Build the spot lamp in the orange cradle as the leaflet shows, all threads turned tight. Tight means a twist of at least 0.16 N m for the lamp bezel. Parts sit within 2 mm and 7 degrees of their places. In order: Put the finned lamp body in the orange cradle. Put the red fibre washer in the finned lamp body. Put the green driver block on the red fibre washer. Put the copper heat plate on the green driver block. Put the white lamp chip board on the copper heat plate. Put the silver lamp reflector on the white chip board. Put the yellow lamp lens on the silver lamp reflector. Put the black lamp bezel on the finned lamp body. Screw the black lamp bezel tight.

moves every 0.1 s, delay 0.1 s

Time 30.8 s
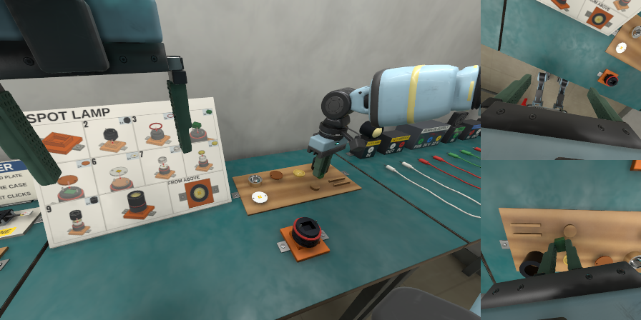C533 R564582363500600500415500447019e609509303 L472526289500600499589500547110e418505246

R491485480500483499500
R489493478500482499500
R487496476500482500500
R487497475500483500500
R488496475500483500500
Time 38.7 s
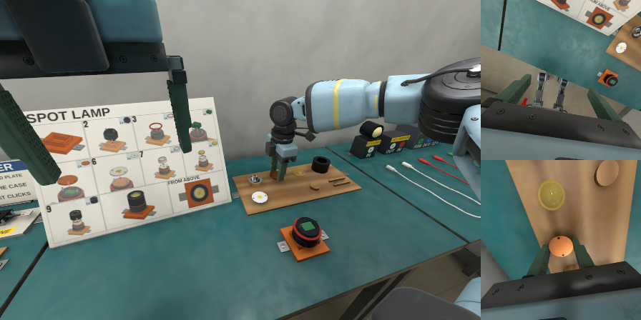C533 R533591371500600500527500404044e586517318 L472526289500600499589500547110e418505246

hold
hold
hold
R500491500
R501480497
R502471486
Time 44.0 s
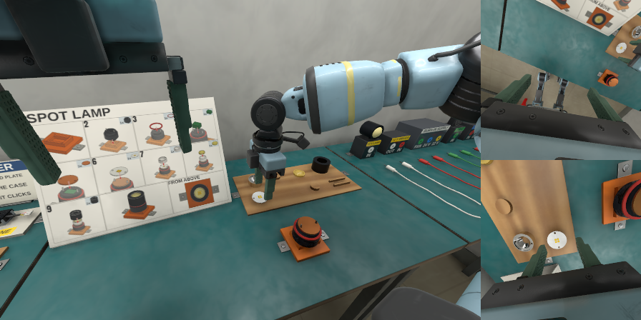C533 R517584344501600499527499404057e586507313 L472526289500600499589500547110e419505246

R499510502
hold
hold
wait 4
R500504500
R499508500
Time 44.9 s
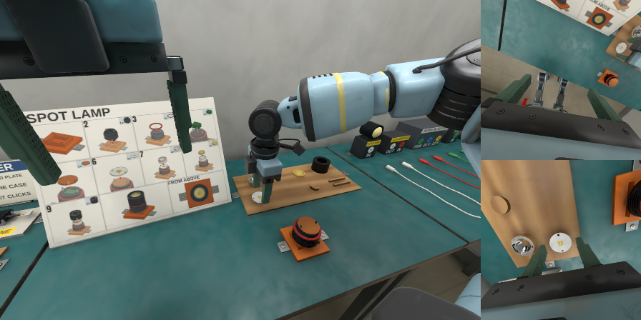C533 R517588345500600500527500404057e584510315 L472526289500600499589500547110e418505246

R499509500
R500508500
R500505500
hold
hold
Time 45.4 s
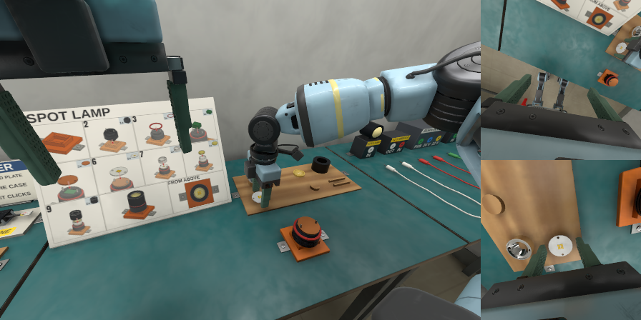C533 R516591345500600500527500404057e584512316 L472526289500600499589500547110e418505246

R500500500500500500485
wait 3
R500500500500500500496
hold
hold
R500492500
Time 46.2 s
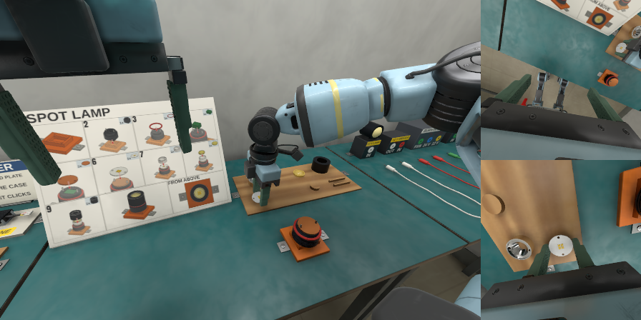C533 R516591345500600500527500404044e584512316 L472526289500600499589500547110e418505246

R501484499
R505473493
R511467484
R519474473500499500500
R526485464
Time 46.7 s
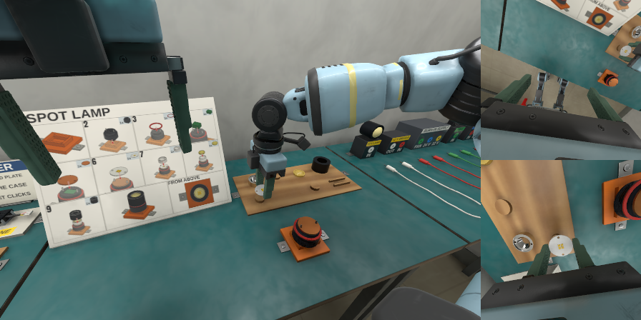C533 R519581342500600500527500404044e588507312 L472526289500600499589500547110e418505246

R529491459
R529492459
R528494460
R526496463
R518503474
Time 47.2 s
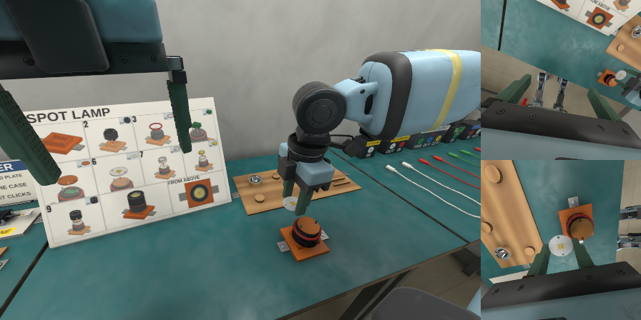C533 R533575321499600501528501404044e608507302 L472526289500600499589500547110e418505246

R509509486
R503508495
R501503499
hold
hold
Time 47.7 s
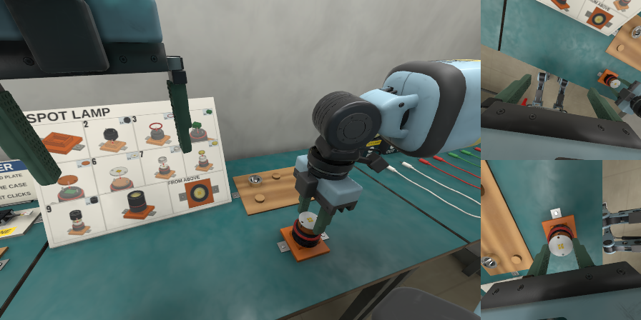C533 R538577313500600500528500404044e614510300 L472526289500600499589500547110e418505246

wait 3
R500503500
R500506500
R500507500
R500506500
hold
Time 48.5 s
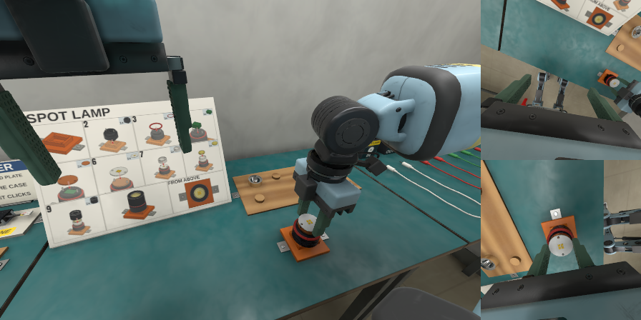C533 R538579313500600500528500404044e614511300 L472526289500600499589500547110e418505246

R499501500
hold
hold
hold
R501500500500501500510
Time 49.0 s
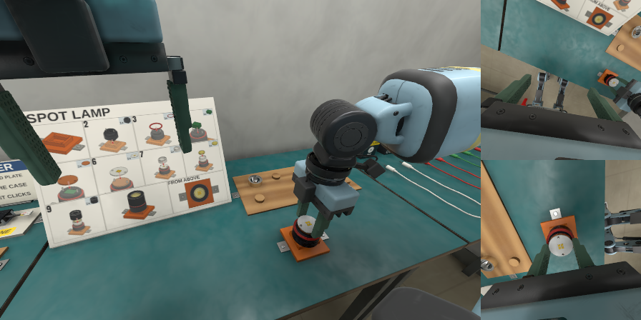C533 R538580313500600500528500404044e613511300 L472526289500600499589500546110e418505246

R501500500500501500509
R500500500500500500500
hold
hold
hold
R500492501500500500504
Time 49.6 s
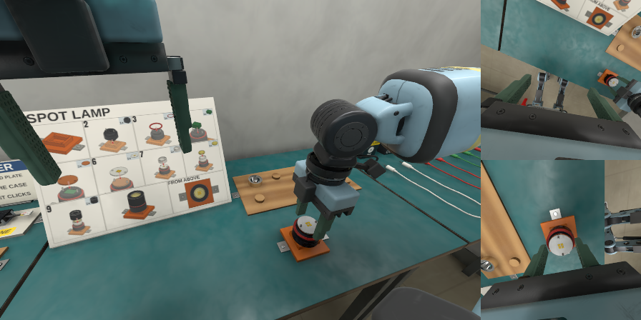C533 R538580313500600500527500404053e613511300 L472526289500600499589500547110e418505246

R498484504
R491485518500499500500e490494504
R484490534500497500500e479493511
R479498544500496500500e472493516
R477504547500497500500e468495518
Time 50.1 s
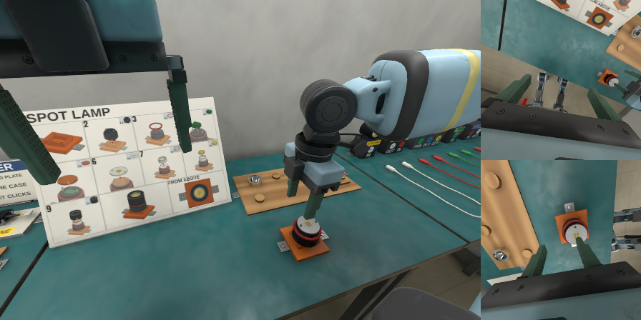C533 R534574323500600500530500405057e609508302 L472525289500600499589500547110e418505246

R477507548500497500500
R477507548501496500500
R477507548501496501500
R477508548501497501500
R479512546501497500500e465517518
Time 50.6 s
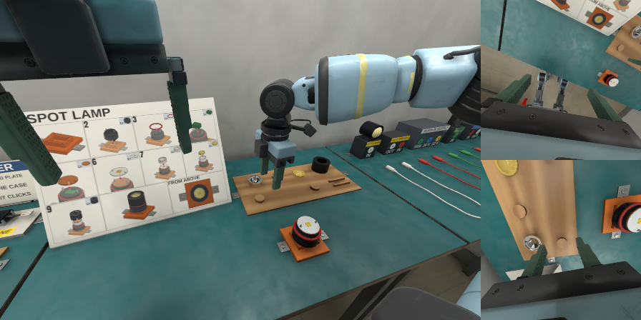C533 R521577349500600499536499407057e590508312 L472526289500600499589500547110e418505246

R481516540501496500500e469524518
R488519526501497500500e481520512
R495518512e493515507
R499511503501499500500e501509503
hold
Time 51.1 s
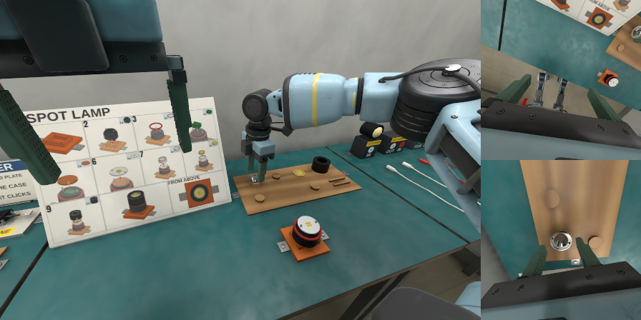C533 R515586364500600500540500409057e576517320 L472526289500600499589500546110e418505246

hold
hold
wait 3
R500506500
R501512500
R501515500
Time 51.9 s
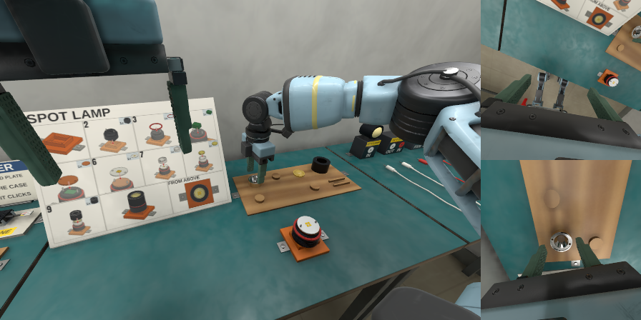C533 R515587364500600500541500409057e577519320 L472526289500600499589500547110e418505247

R500513500
hold
R500502500
R500500500
R500500500499500500484
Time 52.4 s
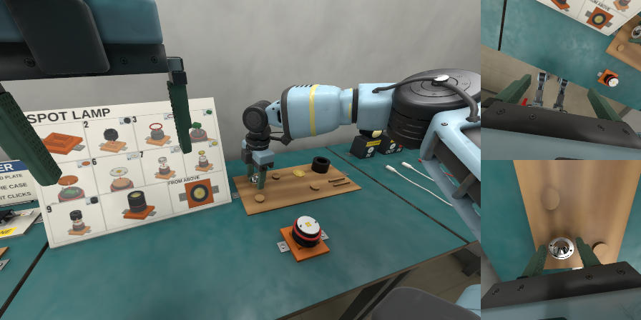C533 R515592364500600500541500409057e577521321 L472526289500600499589500547110e418505246

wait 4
R500500500500500500495
hold
hold
R500491500500503500500
R500481499500506500500
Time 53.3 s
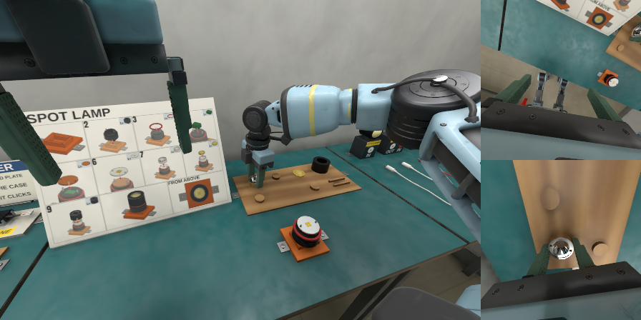C533 R515592364500600499541499409044e576521321 L472526289500600499589500547110e418505246

R502470495501510500500
R506465489500514500500
R510473481500517500500
R512486474499518500500
R514494471499518500500
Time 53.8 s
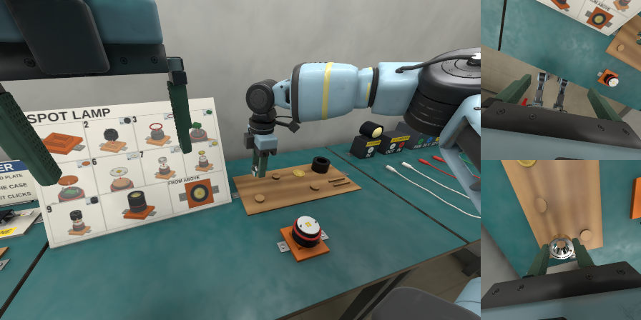C533 R517578359500600500520500402044e581513317 L472526289500600499589500547110e418505247

R515496470499519500500
R515496470500519500500
R515496469499519500500
R514496469499518500500
R514496470499518499500
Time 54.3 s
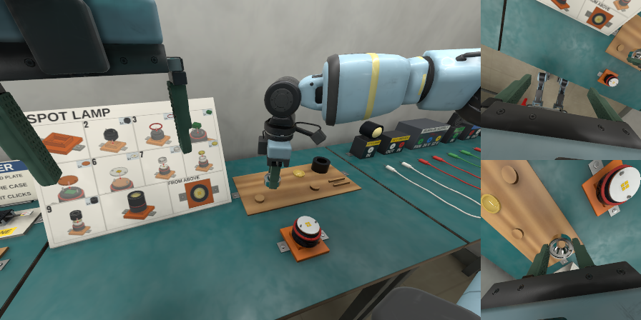C533 R525575343499600500485500401044e594509311 L472526289500600499589500547110e418505246

R515496470499519499500
R515496470499519500500e522501488
R515496470500519500500e521502488
R514496470500518500500e520502488
R514497470499518500500
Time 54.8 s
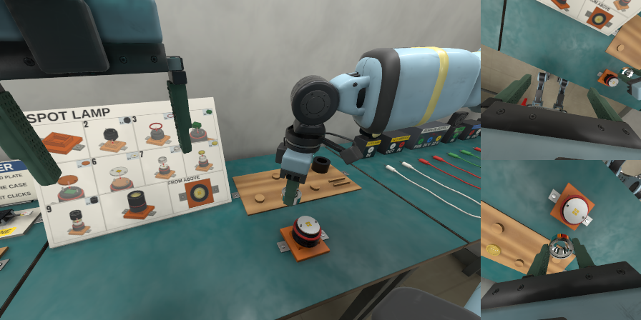C533 R533573326500600500451500413044e606508304 L472526289500600499589500547110e418505246

R514500472499517500500
R510506479499513500500
R506510488499508499500
R502508495
R500502499500501500500
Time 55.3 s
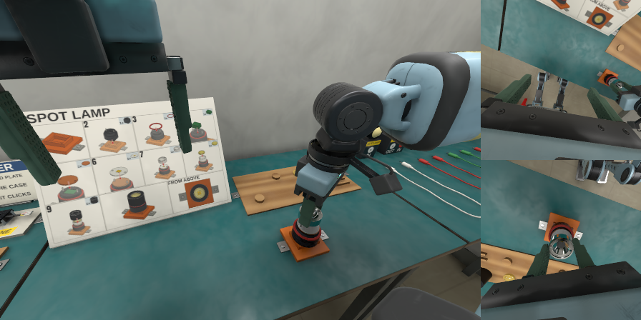C533 R538574313500600500430500429044e614509299 L472526289500600499589500547110e418505246

R500500500
hold
hold
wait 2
R500503499
R500506499500499500500
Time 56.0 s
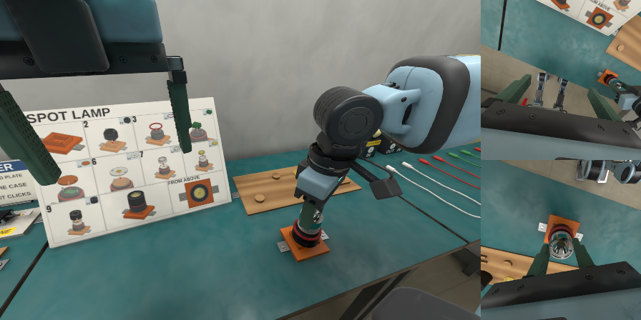C533 R539575313500600500429500429044e614510299 L472526289500600499589500547110e418505246

R500507500
R500506500
R500503500
R500501500
hold
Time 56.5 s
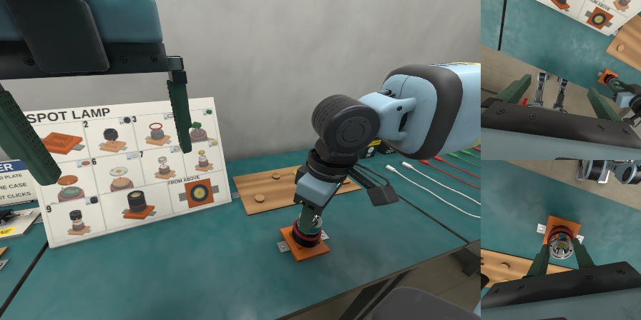C533 R539578313500600500430500429044e614510300 L472526289500600499589500546110e418505246

hold
hold
R500500500500500500510
hold
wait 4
R500491501
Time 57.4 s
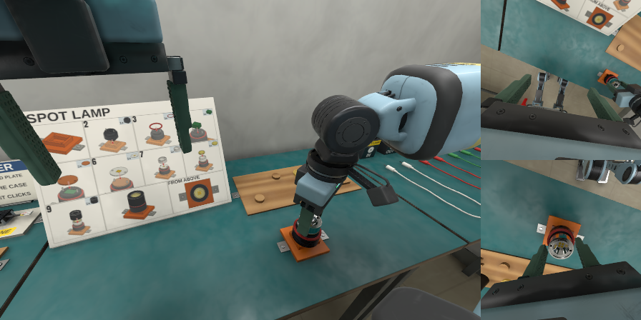C533 R539578313500600500430500429054e614510300 L472526289500600499589500547110e418505246

R500482503500499500500
R503481513500493500500
R506486525500486500500
R507494533500483500500
R508501535501482500497
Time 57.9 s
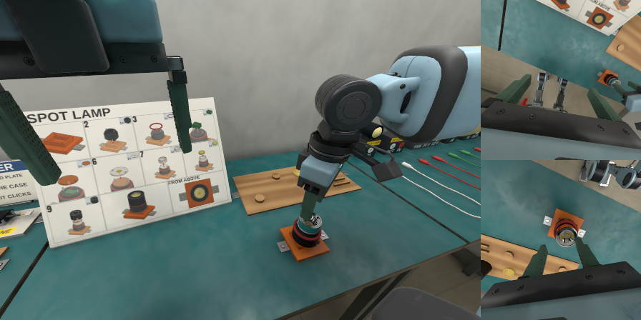C533 R540571319500600500438500422054e614510299 L472526289500600499589500546110e418505247

R508504535501481500500
R508504534500481500500
R508504534501482500500
R508504535501482500500
R508504535501481500500
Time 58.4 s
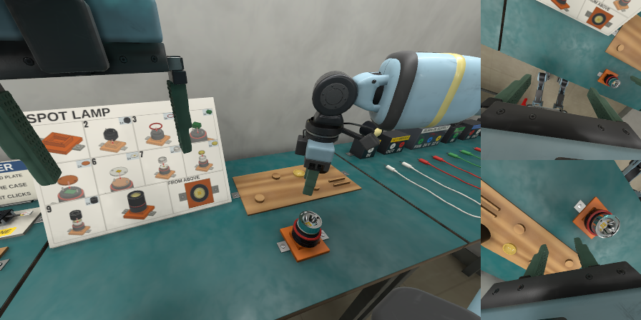C533 R545572337500600500469500405051e613513302 L472526289500600499589500547110e418505246

R507505535501481500500
R507505535501481500500
R508504535501481500500
R508504534501482500500
R508504534501482500500
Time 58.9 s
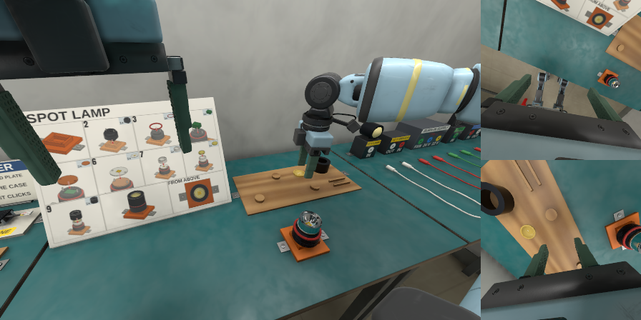C533 R549575357500600500504500400051e608515307 L472526289500600499589500547110e418505246

R508506533501481500500
R507509531500481500500
R505515525500482499500
R504520518501483500500
R502520510501487500500
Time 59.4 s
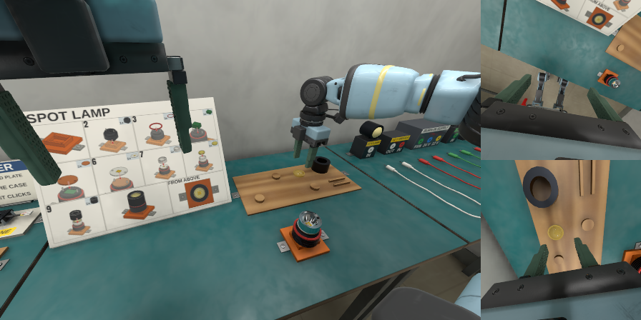C533 R553580373500600499538499407051e600518313 L472526289500600499589500547110e418505246

R501517504501491500500
R500510501
hold
R500500500500500500500
hold
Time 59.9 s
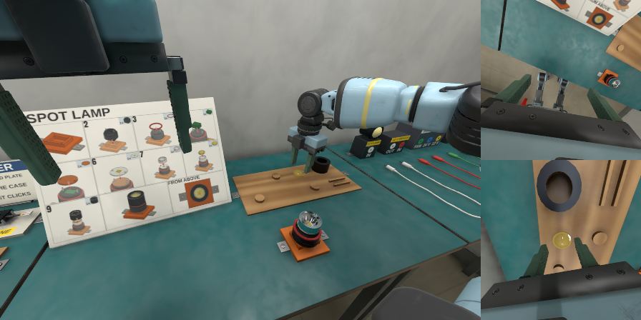C533 R554587376500600500551500414051e599522314 L472526289500600499589500547110e418505246

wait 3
R500505498
R500511497
R501514499
R500513500
R500507500
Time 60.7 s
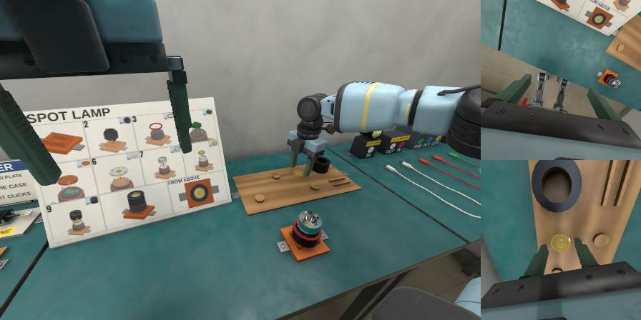C533 R554591376500600500551500414051e599523315 L472526289500600499589500547110e418505246

R500502500
hold
R500500500500500500485
hold
hold
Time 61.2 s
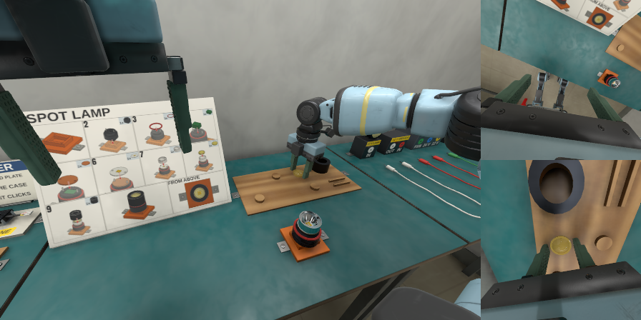C533 R554593376500600500551500414039e599523315 L472526289500600499589500547110e418505246

R500500500500500500496
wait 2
R500491500
R500480499
R499465496
R497458489
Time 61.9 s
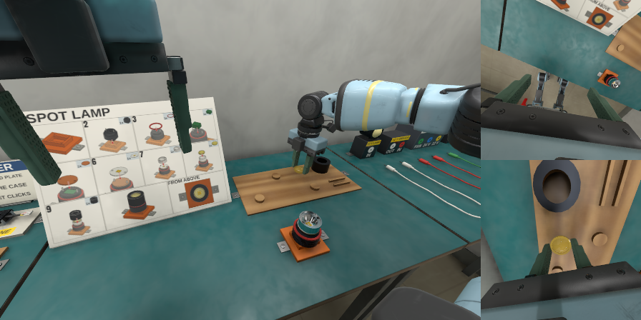C533 R554587375500600500551500414038e600522314 L472526289500600499589500547110e418505246

R493466472e514490489
R490481456
R489490448
R488493446
R487495445
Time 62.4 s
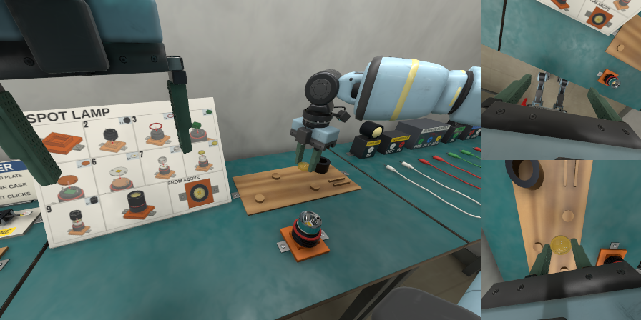C533 R549573355500600501551501414038e608517307 L472526289500600499589500546110e418505246

R487495445
R487495446
R487495446
R488496446
R489499450
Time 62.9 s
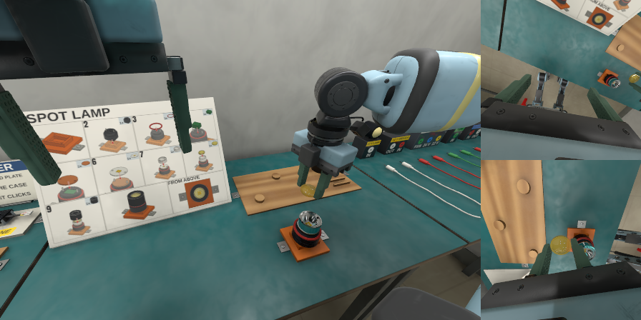C533 R542570326500600501551501414038e615515302 L472526289500600499589500547110e418505246

R491505464
R494510480
R498509492
R500504498499500500500e500504502
Re499503502
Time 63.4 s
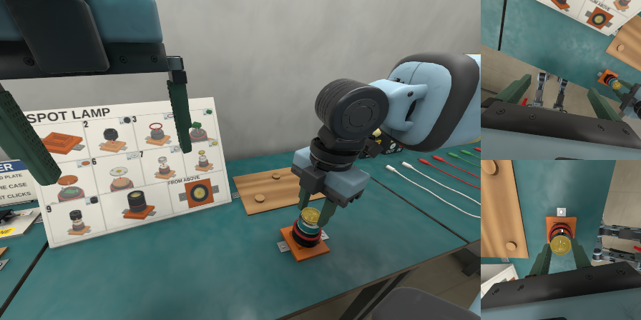C533 R538573313500600500551500414038e615513301 L472526289500600499589500547110e418505246

hold
R499500500
hold
R500500500
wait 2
R500502500
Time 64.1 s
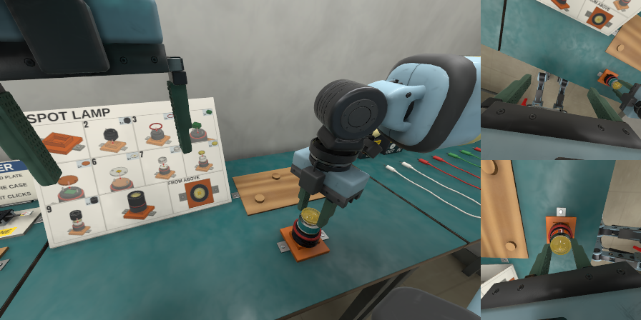C533 R538573313500600500551500414038e615514301 L472526289500600499589500546110e418505246

R500505500
R500506500
R500505500
hold
hold
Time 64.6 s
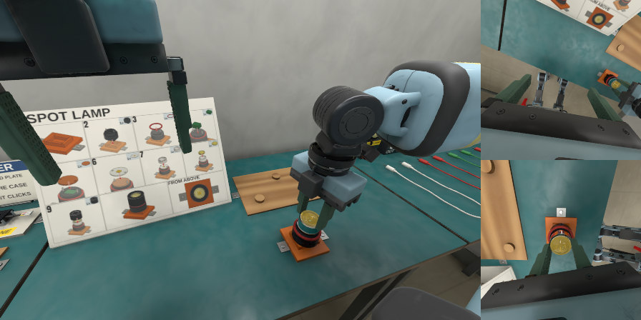C533 R538575313500600500551500414038e615515301 L472526289500600499589500547110e418505246

R500500500
hold
hold
R500500500500500500510
hold
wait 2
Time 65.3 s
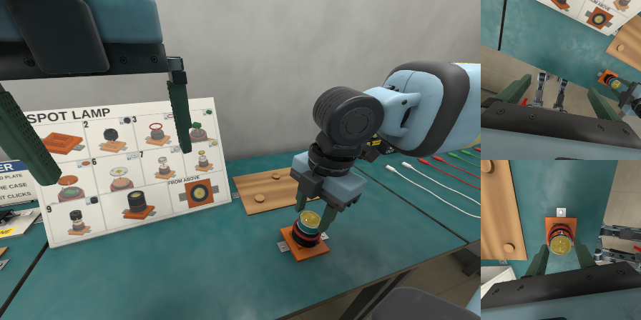C533 R538575313500600500551500414048e615515302 L472526289500600499589500547110e418505246

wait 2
R500492500500500500524
R501485502500499500500
R507482514500494500500
R514484528500489500500
R519492538500486500500
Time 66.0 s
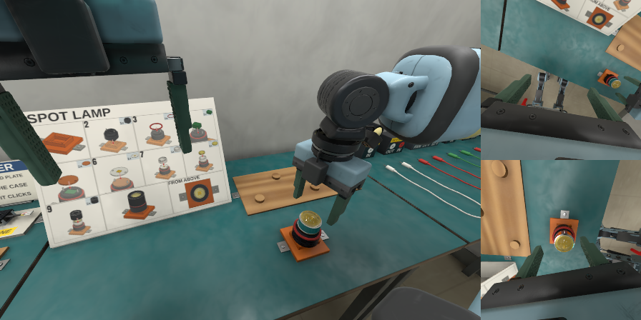C533 R541569317500600500556500417072e616514301 L472526289500600499589500547110e418505247

R522501543501484500500
R523505546501483500500
R522505546501483499500
R522505546501483499500
R523505546501483500500
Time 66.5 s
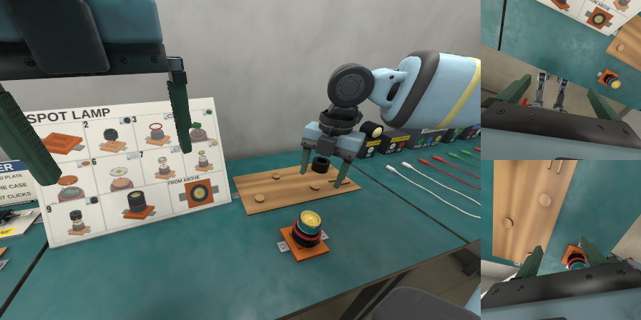C533 R553569341500600500579500438072e619520300 L472526289500600499589500547110e418505246

R523506546501483500500e495507507
R522506546501483500500
R522505546501483499500
R522505546501483499500
R522506546501482500500
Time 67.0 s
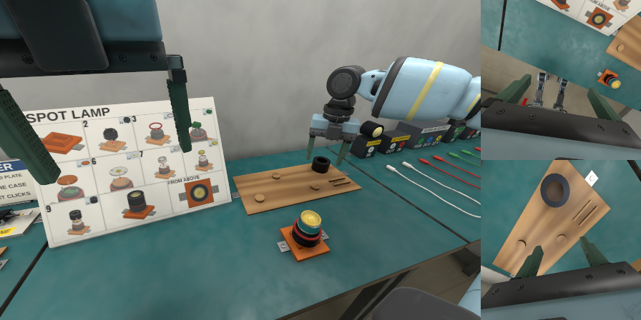C533 R566572365500600499594500466072e615521305 L472525289500600499589500547110e418505246

R521507544501482500500
R517512535501483500500
R511517525501485500500
R505516514501489500500
R502512506501492499500
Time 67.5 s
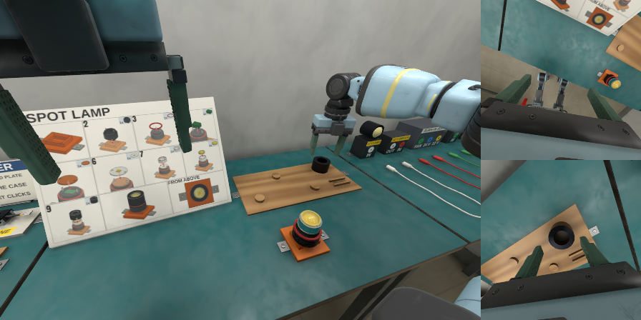C533 R575578383500600499600500496072e605523312 L472525289500600499589500546110e418505246

R500507502
R500503500501499500500
hold
hold
hold
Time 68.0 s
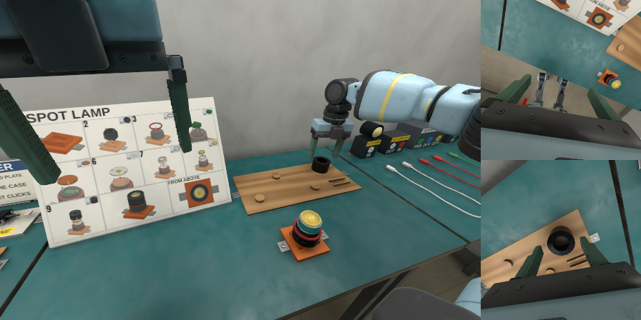C533 R575581384500600500600500501072e605525312 L472525289500600499589500547110e418505246

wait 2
R500504499
R500510497
R500517497
R500521499
R500518500
R500512500
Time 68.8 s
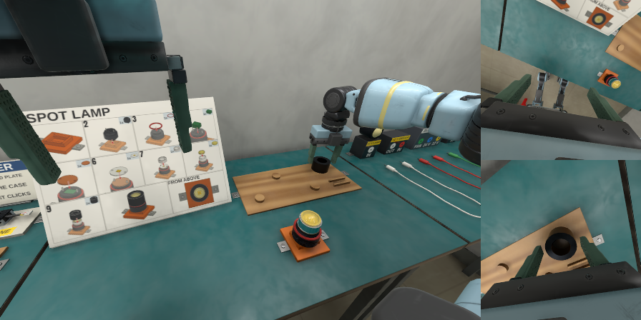C533 R575587383500600500600500501072e606527312 L472525289500600499589500547110e418505246

R500506500
hold
hold
R500500500500500500480
hold
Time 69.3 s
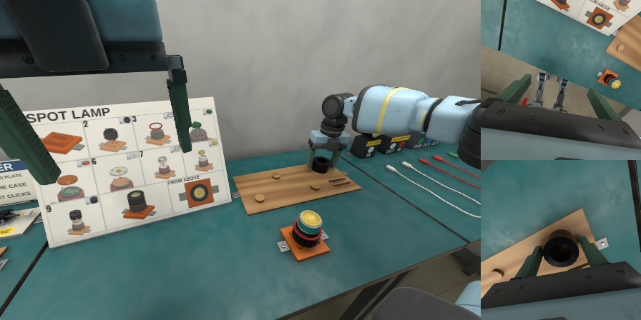C533 R575591383500600500600500501072e606528313 L472525289500600499589500547110e418505246

hold
R500499500500500500491
hold
hold
R500500500
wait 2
R500491500500499500500
R500480500500497500500
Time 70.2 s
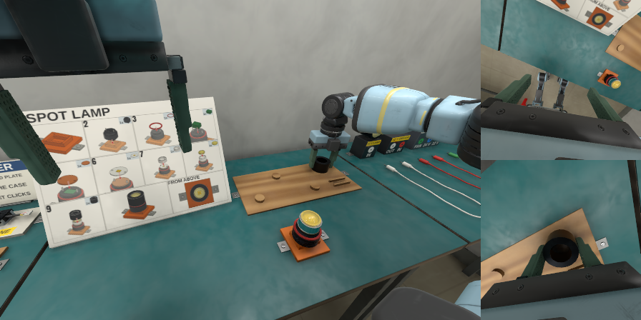C533 R575591383500600500600500501057e606528313 L472525289500600499589500547110e418505246

R499465499500494500500
R498456495500491500500
R491461482500487500500
R484474468500483499500
R480486459500482499500
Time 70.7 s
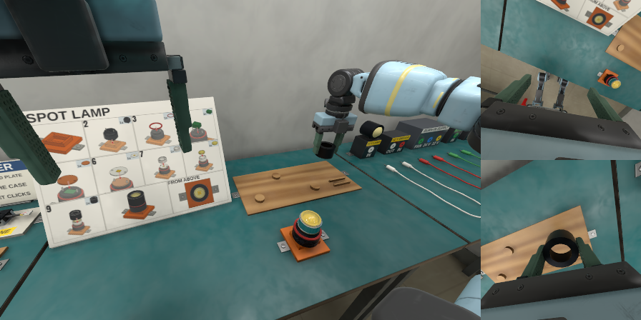C533 R573573380500600500599500516057e607522310 L472525289500600499589500547110e418505246

R477493455499482500500
R476496454499482500500
R476496454499482500500e513505492
R476496454499482500500
R477497454499481500500
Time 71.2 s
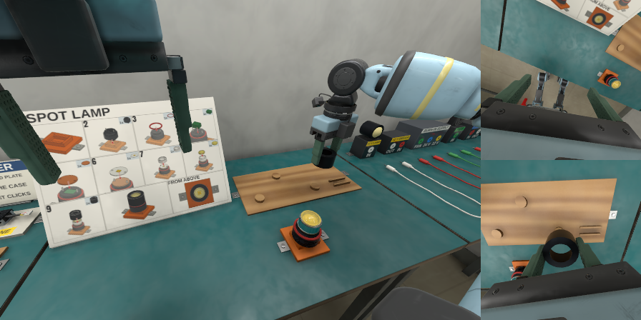C533 R561568356501600501588499548057e617522303 L472526289500600499589500546110e418505246

R477497453499481501500
R476496453499482501500
R476496454499482500500
R476496454499482500500
R476497455499482500500
